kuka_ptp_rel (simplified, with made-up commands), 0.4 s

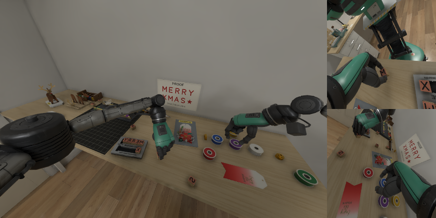R joints 90 95 -82 119 107 -57 -27, 424 -328 138, 1 0 -100, 70 71 1, 18, tips 15 24 124, 16 70 126, 6 44 74, -10 40 66, -22 39 60. L joints 90 9 -92 65 120 -99 -109, 436 -23 62, -1 1 -100, 97 23 0, 10, tips 15 -29 124, 15 -65 125, 6 -44 64, -10 -41 57, -21 -41 52. Torso joints 251. Base. Head -5 26. Camera 144 -9 475, 84 -8 -54, -9 -100 1

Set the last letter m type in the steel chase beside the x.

R: PTP_REL {A1 0.18, A2 0.08, A3 0.21, A4 0.08, A5 0.10, A6 -0.24, A7 0.08}
R: GRIP(18.3)
L: PTP_REL {A1 -0.31, A2 16.43, A3 1.48, A4 15.64, A5 1.31, A6 19.56, A7 26.42}
L: GRIP(0.0)
L: SET_thumb({thumb_x -1.0, thumb_y -0.4, thumb_z -0.1})
L: SET_index({index_x 0.5, index_y 1.1, index_z -0.2})
L: SET_middle({middle_x 0.1, middle_y -1.0, middle_z -1.5})
L: SET_ring({ring_x -0.6, ring_y -2.4, ring_z -1.1})
SET_torso({t1 -1.6})
